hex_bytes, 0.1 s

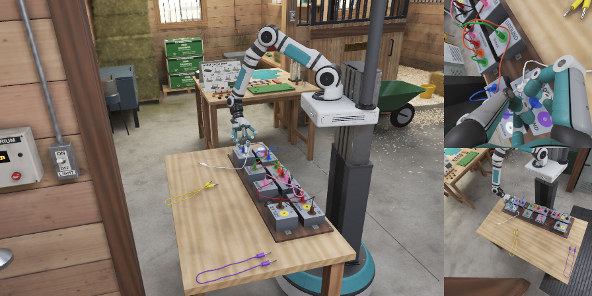R 88 756 1666, 18 79 -59, -18 61 77, 49, tips 0 28 100, 26 -8 109, 20 28 146, -20 28 147, -26 -8 108. Base. Camera 891, -2 42 91, 100 5 0

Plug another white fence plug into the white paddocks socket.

8027F47E072780E7F2B16800800800800800800800800800800800800800800800800800800
